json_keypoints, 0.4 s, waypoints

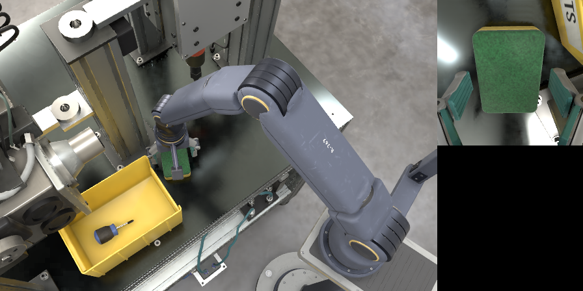R 545 25 30, 0 4 -100, 67 74 3, 85. Camera 265 276 1008, 20 -32 -93, -82 -58 3
{"arm": {"points": [545.8, 20.3, 150.1, 510.1, -14.2, 28.8, 580.3, 64.0, 31.5]}}

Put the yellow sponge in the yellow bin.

{"arm": {"points": [545.6, 20.1, 141.5, 510.0, -14.3, 20.2, 580.1, 63.8, 22.9]}}
